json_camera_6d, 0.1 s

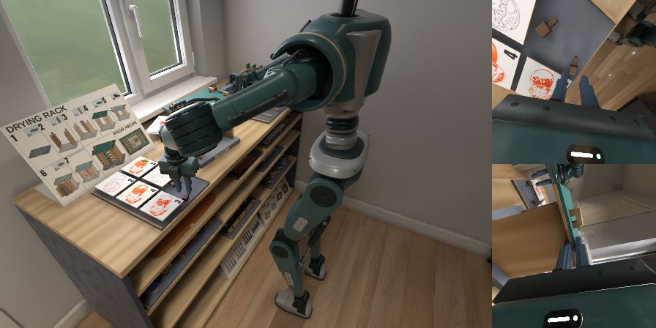R -101 -295 1133, -62 48 -62, -2 -80 -60, 8. L -203 81 888, 2 80 60, 98 9 -16, 24. Base. Camera 654, -2 -80 -60
{"right": {"position": [-0.101, -0.295, 1.133], "rotation": [0.787, 0.358, -0.503, -0.021, -0.799, -0.601], "gripper": 0.008}, "left": {"position": [-0.203, 0.081, 0.888], "rotation": [0.180, -0.596, 0.783, 0.984, 0.091, -0.156], "gripper": 0.024}, "base": [0.000, 0.000, 0.000]}

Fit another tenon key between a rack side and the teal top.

{"right": {"position": [-0.101, -0.295, 1.133], "rotation": [0.787, 0.357, -0.503, -0.024, -0.797, -0.603], "gripper": 0.000}, "left": {"position": [-0.203, 0.089, 0.895], "rotation": [0.179, -0.594, 0.784, 0.984, 0.088, -0.158], "gripper": 0.024}, "base": [0.000, 0.000, 0.000]}
